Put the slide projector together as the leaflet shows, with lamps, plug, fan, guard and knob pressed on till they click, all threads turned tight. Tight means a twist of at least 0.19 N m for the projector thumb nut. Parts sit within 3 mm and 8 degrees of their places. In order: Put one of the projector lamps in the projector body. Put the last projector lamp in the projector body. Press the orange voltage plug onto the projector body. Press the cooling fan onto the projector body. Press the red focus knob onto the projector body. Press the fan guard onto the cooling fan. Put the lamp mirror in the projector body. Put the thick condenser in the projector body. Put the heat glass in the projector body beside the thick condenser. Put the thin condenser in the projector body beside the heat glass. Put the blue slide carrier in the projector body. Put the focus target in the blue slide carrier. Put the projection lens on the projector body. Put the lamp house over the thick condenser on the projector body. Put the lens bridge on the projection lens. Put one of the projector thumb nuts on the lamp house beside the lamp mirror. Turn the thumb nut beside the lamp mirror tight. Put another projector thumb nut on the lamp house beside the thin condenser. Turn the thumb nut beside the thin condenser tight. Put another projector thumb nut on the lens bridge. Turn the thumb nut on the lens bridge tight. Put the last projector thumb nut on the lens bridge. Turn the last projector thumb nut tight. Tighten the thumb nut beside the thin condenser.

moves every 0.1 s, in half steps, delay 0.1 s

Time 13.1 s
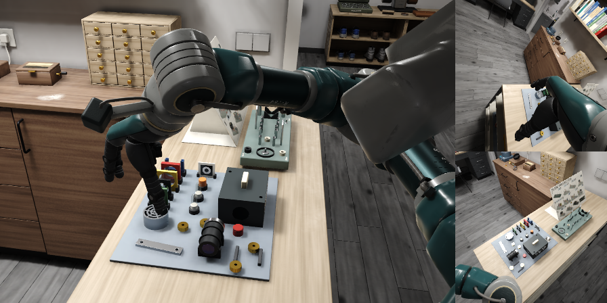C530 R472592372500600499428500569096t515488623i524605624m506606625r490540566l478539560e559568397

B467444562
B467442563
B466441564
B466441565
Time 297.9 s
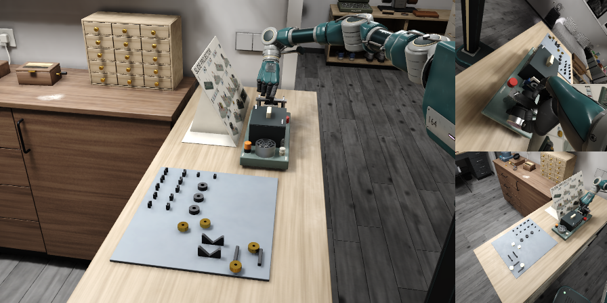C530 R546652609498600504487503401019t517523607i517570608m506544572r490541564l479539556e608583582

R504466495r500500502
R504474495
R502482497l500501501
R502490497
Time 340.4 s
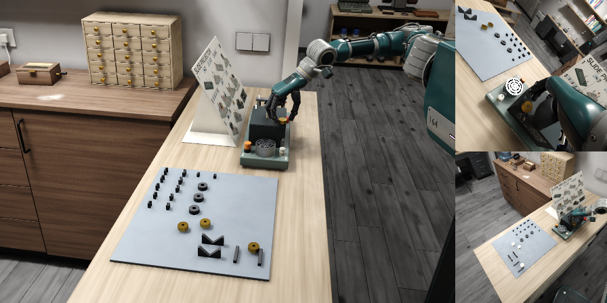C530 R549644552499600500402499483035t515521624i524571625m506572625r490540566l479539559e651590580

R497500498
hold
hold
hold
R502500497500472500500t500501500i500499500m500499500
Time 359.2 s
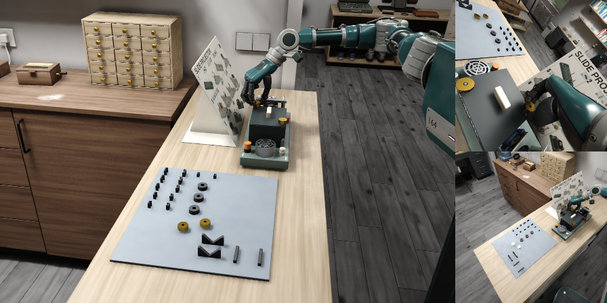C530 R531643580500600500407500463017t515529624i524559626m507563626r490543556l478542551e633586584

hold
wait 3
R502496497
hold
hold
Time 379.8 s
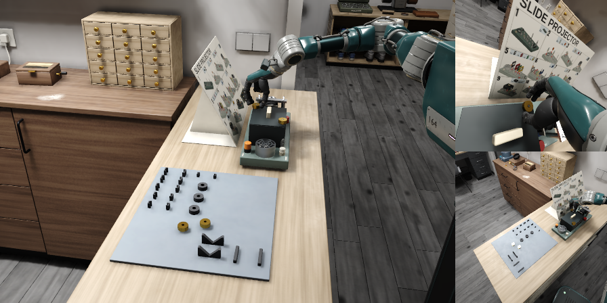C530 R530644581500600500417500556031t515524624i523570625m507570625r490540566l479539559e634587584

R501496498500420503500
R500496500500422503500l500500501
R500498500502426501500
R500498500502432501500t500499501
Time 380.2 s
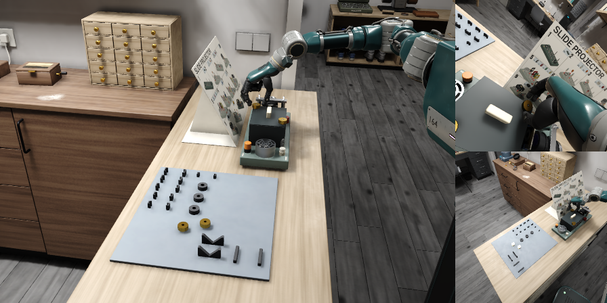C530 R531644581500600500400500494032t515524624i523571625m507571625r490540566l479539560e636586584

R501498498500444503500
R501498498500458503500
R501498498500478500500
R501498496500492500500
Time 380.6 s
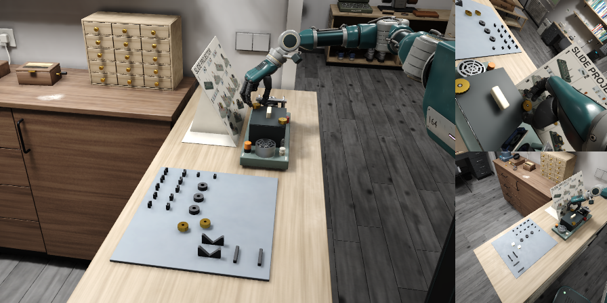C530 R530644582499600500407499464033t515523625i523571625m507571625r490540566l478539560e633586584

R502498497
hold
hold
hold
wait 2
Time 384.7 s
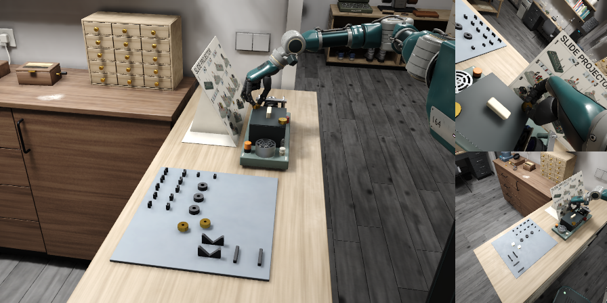C530 R531643581499600500400499507008t512537623i524558624m506562625r490542560l478540555e636585584

R499526502500564497500
R500526500500566497500t507518493i498494497m499491496r500501499l501500499
R502526501498566499500t508519493i498494498r500501499
R502526501498564499500t509520493i498494498m499490496l501500499e466500502
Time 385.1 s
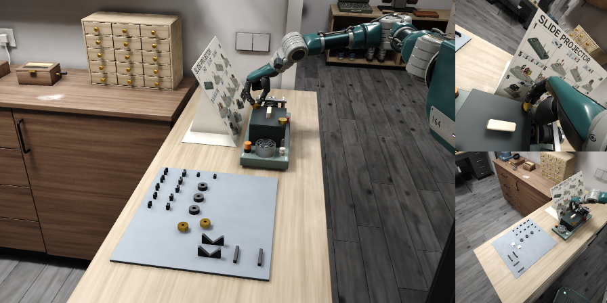C530 R530643581499600500414499551007t507538622i524557623m506562625r490542559l478541553e631584584

R503524502500558497500t511521492i498494498r500500499e462502501
R503524502500538497500t512521492i498493498m500489496r500500499l500501499
Rt514522491i498493497m500489495r500500498
hold
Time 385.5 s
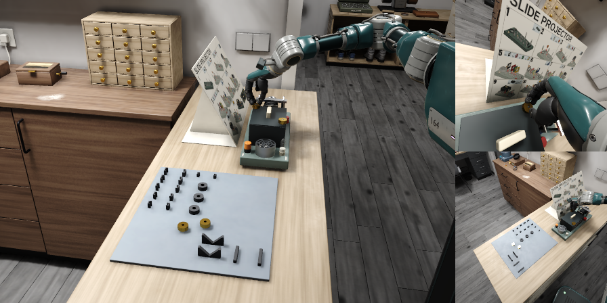C530 R530643581498600500435499576005t503539621i523556623m506561624r490542558l479541552e626584584

hold
R506512502t514519493i499495498m500490496
R506504502t513505499i499503501m500498499r500499504l500500501
R506502502t511489503i501512502m500506501l501498505
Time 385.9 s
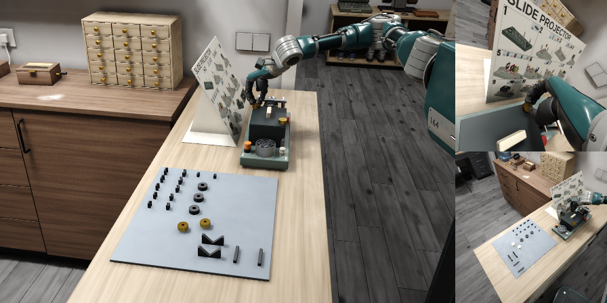C530 R530643582499600500435500576006t505538622i523557623m506561624r490542558l478542552e626584584

Rt510484503i500515502m500510501r500498508l501498507
Rt510482503i501516502m500511502
Rt508482503i500507501r500499505l500499504
Rt506488501m500502500
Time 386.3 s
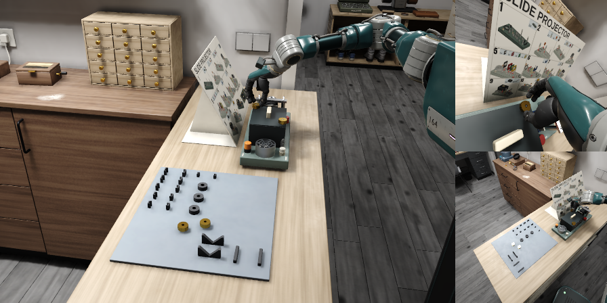C530 R531644582499600500436500577035t516522625i524572625m506571625r490540565l479539559e627584585

R501498496t500499500i500499500
Rt498503500
hold
R501488496t499502500i500501500
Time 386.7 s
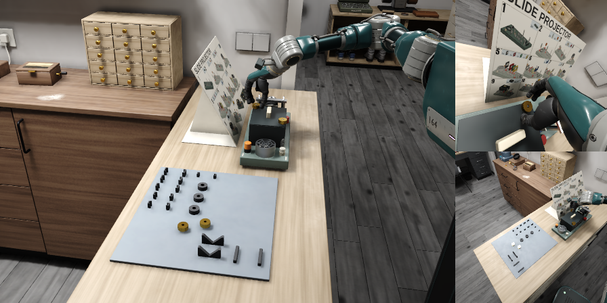C530 R530644582499600500436500577036t516521625i524571625m506572625r490540566l479539560e627584585

R498468493
R490456477
R474458452
R457474427500502500500
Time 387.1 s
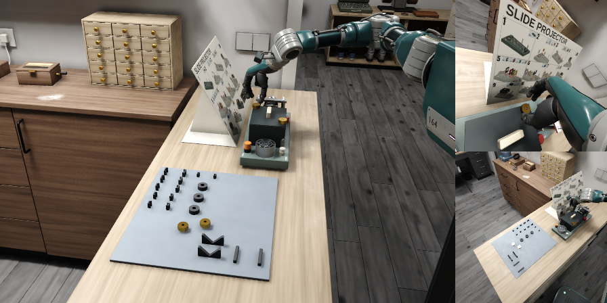C530 R526635575499600500436500577036t516521625i524572625m506572625r490540566l479539560e623583584

R446496413
R443510406
R445514407
R446514406500502500500e402478467
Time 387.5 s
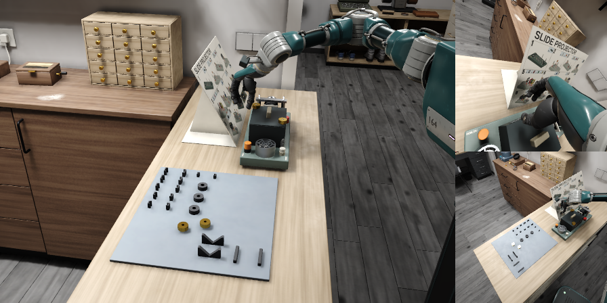C530 R515637558499600500436500577036t516521625i524572625m506572625r490540566l479539560e603579581

R449514406e402478463
R449512403500502500500e403490456
R451516402e404494447
R454516402
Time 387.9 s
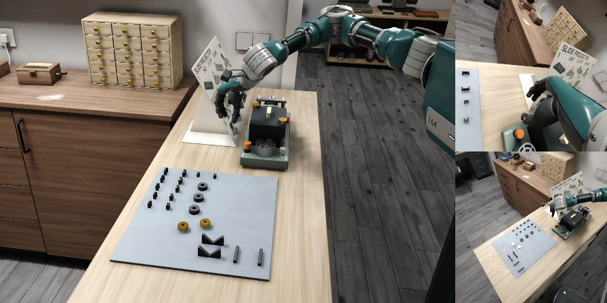C530 R502641535500600500438500578036t516521625i524572625m506572625r490540566l479539560e581576572

R457514402
R461516400500502500500
R462518398
R463520396e430508424
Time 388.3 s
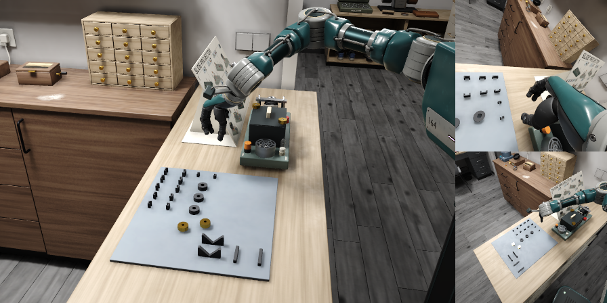C530 R493645514500600500439500579036t516521625i524572625m506572625r490540566l479539560e564577557

R468518397500502500500e433510416
R472518395e442508415
R475522395
R476520396
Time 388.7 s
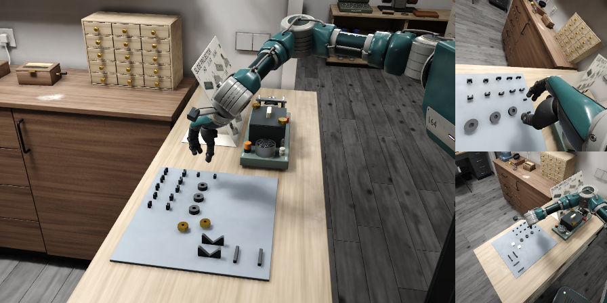C530 R487649494500600500439500579036t516521625i524572625m506572625r490540566l479539560e551579538

R480520394499502502500
R481520393e464522399
R481522393e472520398
R481522400e479522399
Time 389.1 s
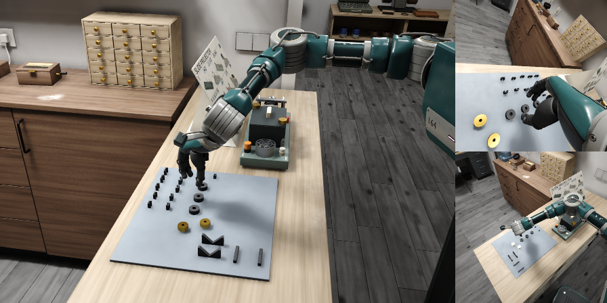C530 R482654472500600500440501580036t516521625i524572625m506572625r490540566l479539560e543583518

R483524407500502503500e487524399
R487530425
R492536451
R498536476
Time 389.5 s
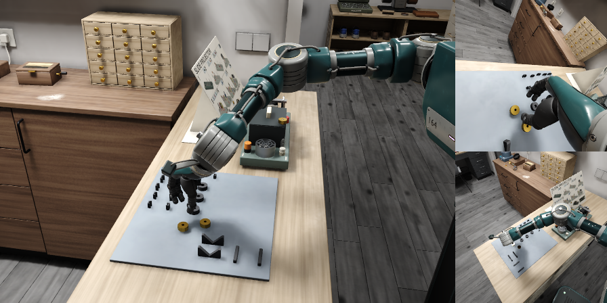C530 R478662455500600500441500581036t516521625i524572625m506572625r490540566l479539560e542589500

R502528491500500500500
R501516498
R501506498
hold
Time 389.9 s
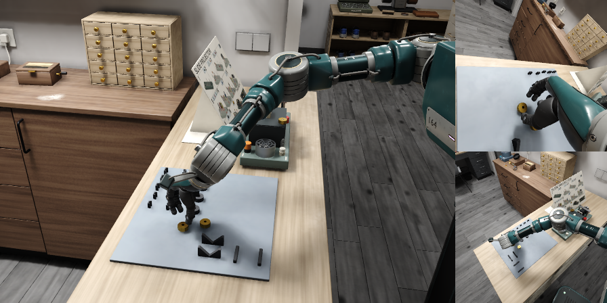C530 R478665455500600500441500581036t516521625i524572625m506572625r490540566l479539560e542592498

hold
hold
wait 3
R501512498
R500524497
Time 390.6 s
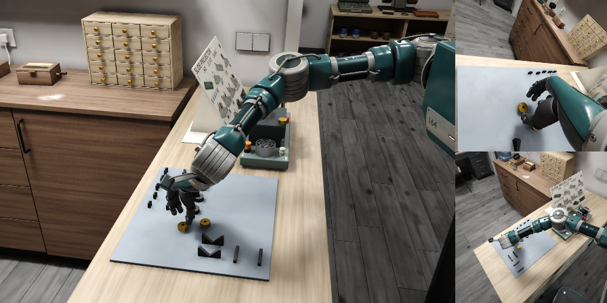C530 R478667455500600500441500581036t516521625i524572625m506572625r490540566l479539560e542592498

R501528496
R500524497
R501520498
R503512500
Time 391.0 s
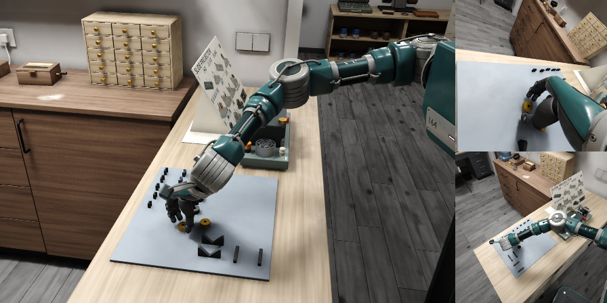C530 R478672455500600500441500581036t516521625i524572625m506572625r490540566l479539560e543596496

R504504498
hold
hold
Rt499506499i500495500m500495500
hold
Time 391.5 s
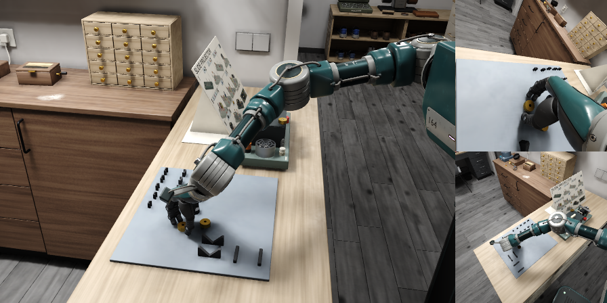C530 R478673455500600500441500581036t516521625i524572625m506572625r490540566l479539560e543596496

Ri500494500
Rt500504500i500494500m500495500
Ri500494500
Rt500503500i500494500m500495500
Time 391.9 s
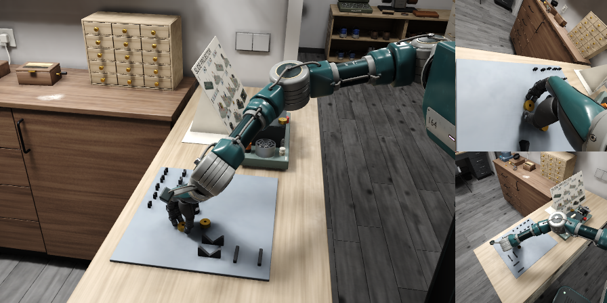C530 R478673455500600500441500581022t515528624i524564626m506565625r490540566l479539560e543596496

Rt500498500i500494500m500501500
Rt501500500i500498500m500499500
Rt501506499i499498499m500497499r500500499l500500499
Rt501512497i499496498m500494498r500500497l500500497
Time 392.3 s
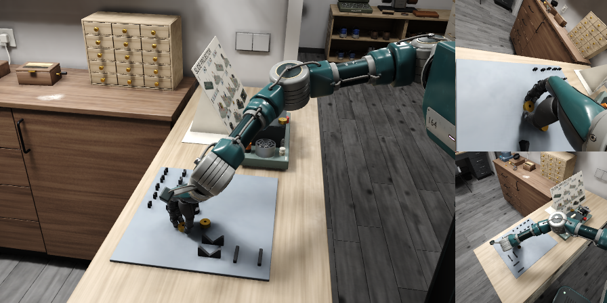C530 R478673455500600500441500581021t515526624i524560626m506565625r490540566l479539560e543596496

Rt500507499i499497499m500497499l501500497
Rt500507499m500496499r500500497
Rt500508498i499496499m500495498r500500497l501501497
Rt500509498
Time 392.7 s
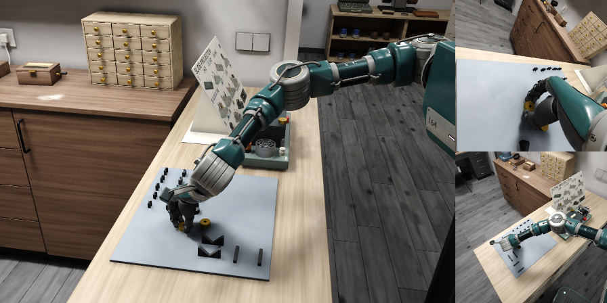C530 R478673455500600500441500581019t515529624i524560625m506564625r490540562l479539557e543596496

Rt500510497i499494498m500493498r500500497
R503492500r500500497l500500498
R504478501l500500498
R510466513
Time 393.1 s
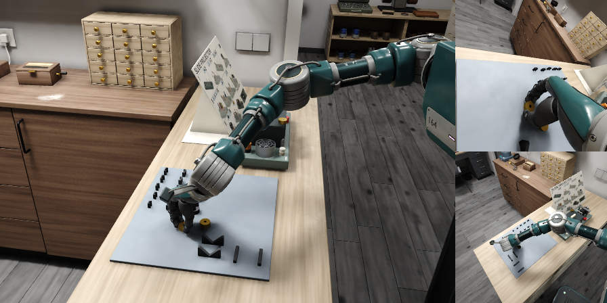C530 R478671455500600500441500581018t515528624i524559625m507563626r490540559l479540554e543595496

R523464535t501511498i499496499r500501498l500501498e496470552
R535466560e499466577
R544466577e507468596
R550466586t501513496i499495498m499493497r499501499l500501499e515472605
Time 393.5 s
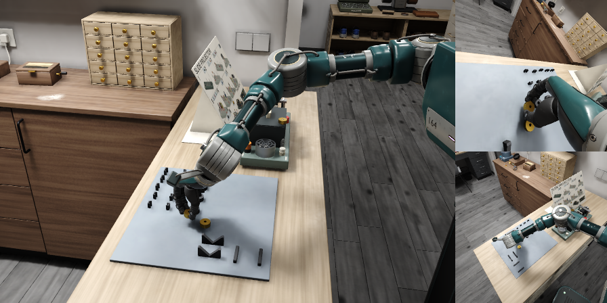C530 R483665464499600500441500581018t515529625i523559625m507563626r490541557l479541552e543588512

R554466591t501515496i499494498m499492497e523474605
R552466590r499502499e531476601
R552466590m500492496e536472595
R552468590
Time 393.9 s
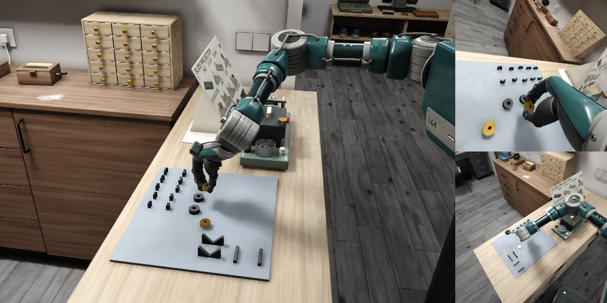C530 R494657483499600500441500581017t515529624i523559625m506563626r490542556l478542551e549582535

R552470590t500513496
R549466590t501514496
R548468592
R547470594t501515496m499492497e572484583
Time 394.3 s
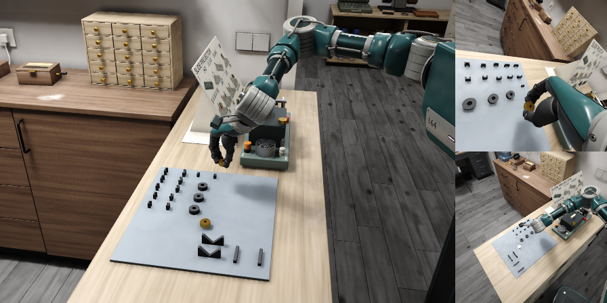C530 R504650503499600500441500581017t515529624i523559625m507563625r490543556l478542551e561579554

R544472594e577484577
R544474594e586490576
R543474596
R540474596
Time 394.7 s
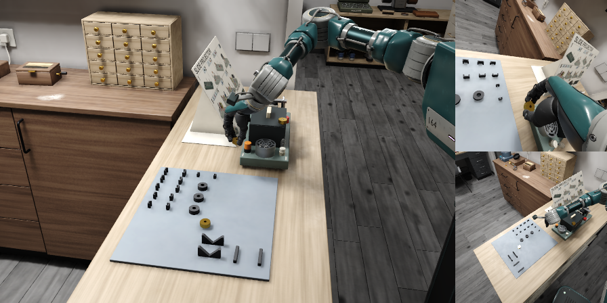C530 R514644527499600500441500581017t515529624i523559625m506563625r490543556l478542551e579576570

R539476598500498500500
R536476598t500512497i500496499
R535478600t500511497m500493498
R532478600t500512497
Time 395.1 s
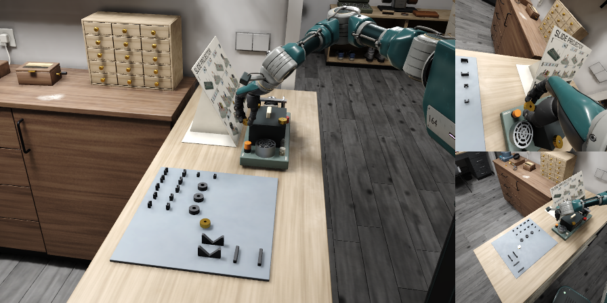C530 R522639548500600499440500580017t515529624i524559625m506563625r490543556l478542551e601578581

R529480603t500511497i499497499
R527482603t500512497i499496499m500492497e586520516
R525484602t500514496i499495498m500491496e580522508
R525484602e570522503
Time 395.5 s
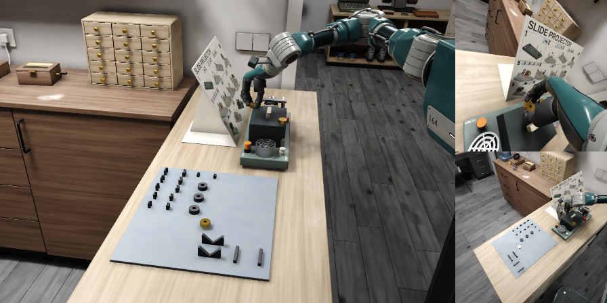C530 R527636568500600499440500580017t515529624i524559625m506564626r490543556l478542551e619582584

R524484604t501514496
R524486604i499496499
R524486604
R523488598502500501500
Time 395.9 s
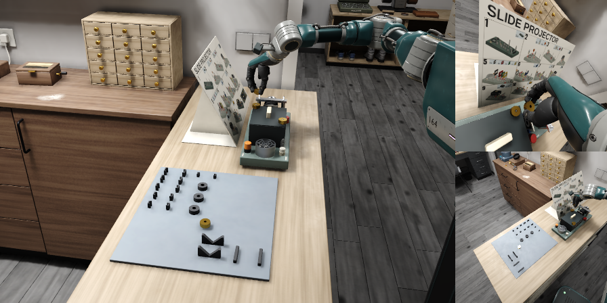C530 R532633594500600499440501580017t515529624i524559625m506564625r490543556l478542551e630585584

R522494593e530512497
R518510572
R511530541
R505536516
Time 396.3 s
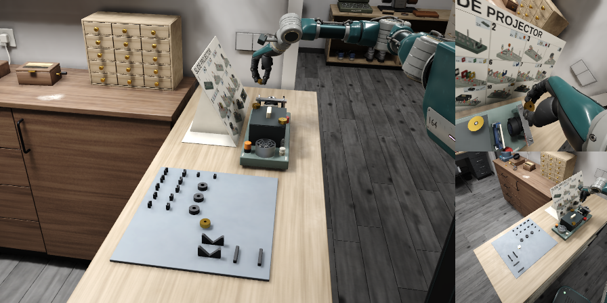C530 R536635609500600499440501580017t515529624i524559625m506564625r490543556l478542551e634586584

R503528502t501510497i499498499m500493497
R501516496
R501506496
hold
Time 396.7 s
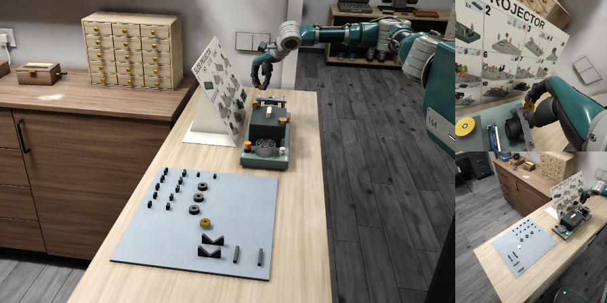C530 R536640610500600499440500580017t515529624i524559625m506564625r490543556l478542551e634586584

hold
hold
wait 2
R498508499
R496518499
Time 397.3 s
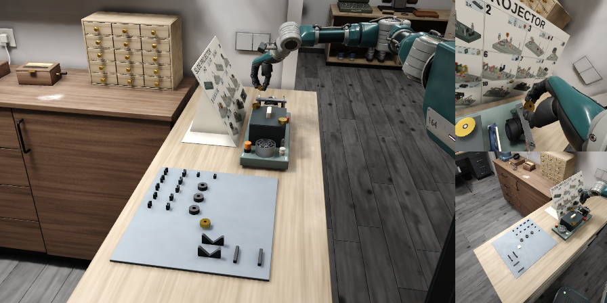C530 R535641610500600500440500580017t515529624i524560625m506564625r490543556l478542551e634586584

R496520499
R498518499
R500512497
R502510497
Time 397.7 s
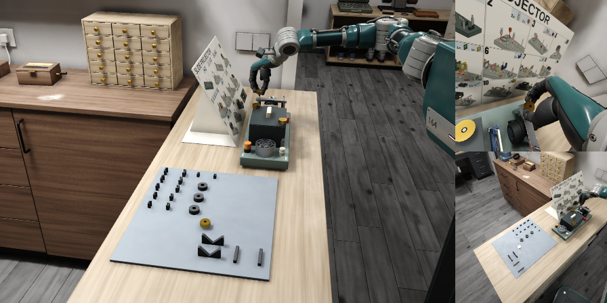C530 R535644610500600500440500580017t515529624i524559625m506563625r490543556l478542551e633585584

R502510497t500512497i500497499m499492497
Rt500513497i499496499
Rt500514496m500490496
hold
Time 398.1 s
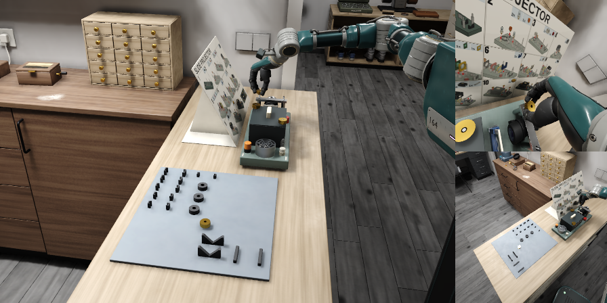C530 R535645610499600500440500580016t515530624i524559625m506564625r490543556l478542551e633585584

hold
R502500497
R502496497
R501494496
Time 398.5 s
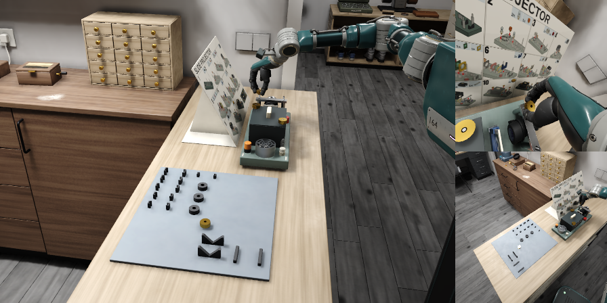C530 R535644610500600500440500580017t515530624i524559625m506564625r490543556l478542551e633585584

R499494494t500512497i500497499m499491497
Rt500510498i500498500m499492498
R501496496
R501500496m500492497
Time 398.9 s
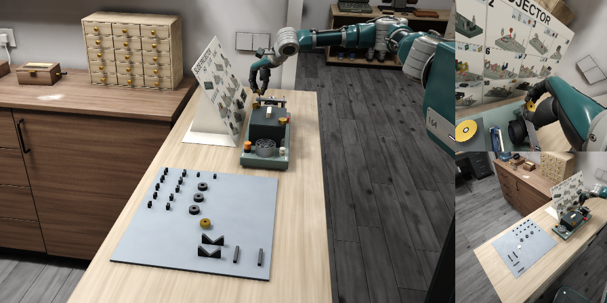C530 R534644610500600500440500580017t515530624i524559626m506564626r490543556l478542551e633585584

R502502497t500510497
R502504497
R502506497
R502506497
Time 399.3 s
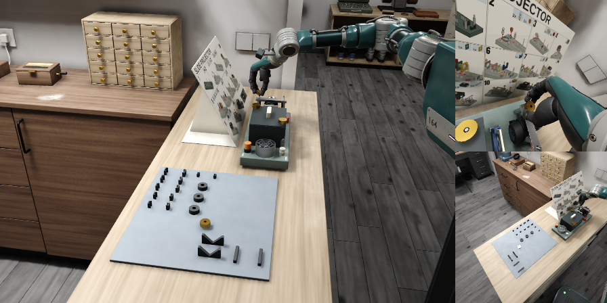C530 R535645610500600500440500580017t515530624i524559626m506564626r490543556l478542551e632585584

hold
R502500497
hold
hold
hold
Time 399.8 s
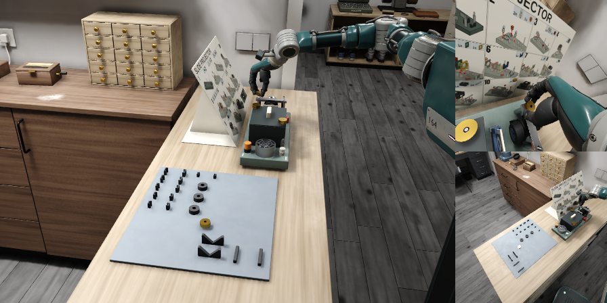C530 R535646610500600500440500580017t515530624i524559626m506564626r490543556l478542551e633585584

R502504497t500511497i499497499
R502510497t500512497m500491497
R501508498
R501504498t500509498m500493497
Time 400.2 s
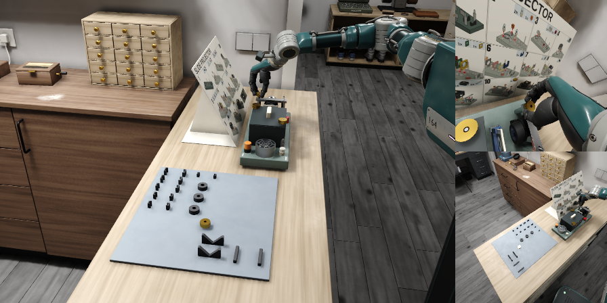C530 R534647610500600500440500580017t515530624i524559626m506564625r490543556l478542551e632585584

Rt500503499i500499500m500498499
R502500497t500499500i500501500m500501500
Ri500502500m500502501
Rt500498500i500503500m500502500
Rt500498500i500503500m500502500
Rt500494500i500507500m500505500r500499501l500499501
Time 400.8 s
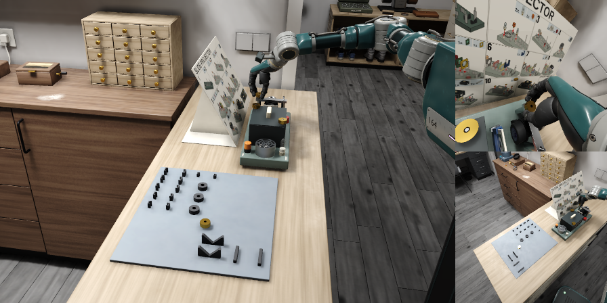C530 R534647610500600500440500580023t515527624i524562626m506567626r490543556l478542551e632585584

Rt500495500i500509500m500505500r501497503l500500503
Rt500497500m500503500r500498506l500499503
Ri500504500r500499504l501498506
R498498496r500500503
